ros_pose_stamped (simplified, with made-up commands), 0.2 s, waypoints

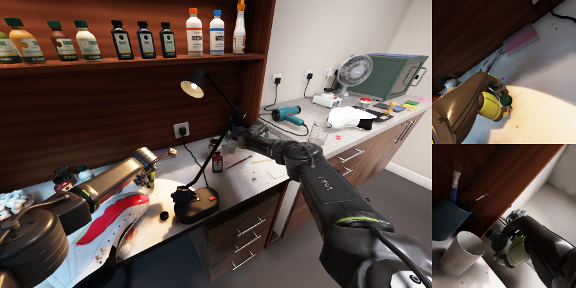R 677 -623 95, 28 -64 -72, 39 -61 69, 41, tips 15 16 125, 21 71 125, 3 73 125, -12 70 122, -28 68 109. L 671 -40 15, 0 1 -100, -98 -18 0, 26, tips 14 -25 125, 21 -66 126, 4 -66 126, -13 -60 121, -28 -63 109. Camera 102 -46 528, 74 -41 -54, -48 -88 0
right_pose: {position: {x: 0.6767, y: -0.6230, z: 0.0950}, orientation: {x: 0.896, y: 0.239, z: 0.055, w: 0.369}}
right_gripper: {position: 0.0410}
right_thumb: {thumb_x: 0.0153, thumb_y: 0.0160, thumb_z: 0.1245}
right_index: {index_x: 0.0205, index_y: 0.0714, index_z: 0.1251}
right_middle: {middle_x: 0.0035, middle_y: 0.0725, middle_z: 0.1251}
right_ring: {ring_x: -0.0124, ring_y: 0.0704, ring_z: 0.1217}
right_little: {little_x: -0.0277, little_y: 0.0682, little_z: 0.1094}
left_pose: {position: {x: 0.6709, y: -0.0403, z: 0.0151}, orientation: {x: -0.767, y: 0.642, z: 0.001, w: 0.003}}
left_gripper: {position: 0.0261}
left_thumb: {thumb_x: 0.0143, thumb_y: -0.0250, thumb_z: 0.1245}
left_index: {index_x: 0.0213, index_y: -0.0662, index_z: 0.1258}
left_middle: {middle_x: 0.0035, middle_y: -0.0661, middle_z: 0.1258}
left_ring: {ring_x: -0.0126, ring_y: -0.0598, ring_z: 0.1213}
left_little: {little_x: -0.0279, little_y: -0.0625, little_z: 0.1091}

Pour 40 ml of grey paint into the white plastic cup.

right_pose: {position: {x: 0.6766, y: -0.6229, z: 0.0953}, orientation: {x: 0.888, y: 0.251, z: 0.022, w: 0.385}}
right_gripper: {position: 0.0260}
right_thumb: {thumb_x: 0.0154, thumb_y: 0.0315, thumb_z: 0.1220}
right_index: {index_x: 0.0204, index_y: 0.0645, index_z: 0.1237}
right_middle: {middle_x: 0.0036, middle_y: 0.0670, middle_z: 0.1233}
right_ring: {ring_x: -0.0120, ring_y: 0.0678, ring_z: 0.1209}
right_little: {little_x: -0.0277, little_y: 0.0677, little_z: 0.1094}
left_pose: {position: {x: 0.6705, y: -0.0406, z: 0.0152}, orientation: {x: -0.767, y: 0.642, z: 0.001, w: 0.003}}
left_gripper: {position: 0.0543}
left_thumb: {thumb_x: 0.0153, thumb_y: -0.0104, thumb_z: 0.1240}
left_index: {index_x: 0.0208, index_y: -0.0844, index_z: 0.1248}
left_middle: {middle_x: 0.0045, middle_y: -0.0797, middle_z: 0.1248}
left_ring: {ring_x: -0.0126, ring_y: -0.0747, ring_z: 0.1213}
left_little: {little_x: -0.0284, little_y: -0.0777, little_z: 0.1101}
